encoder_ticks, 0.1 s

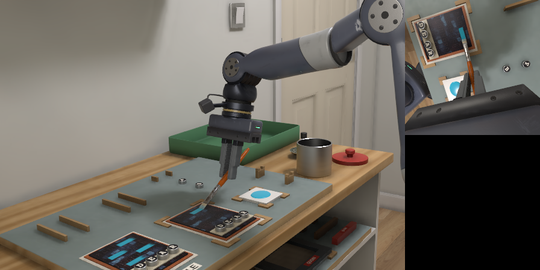R joints 29 23 81 15 77 -98, 468 -162 73, 13 22 -97, 90 -43 2, 11. Torso joints 295. Camera 297 832 414, 21 -95 -25, -98 -21 -4
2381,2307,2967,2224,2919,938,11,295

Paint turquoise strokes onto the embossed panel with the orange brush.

2396,2308,2965,2220,2924,925,0,295
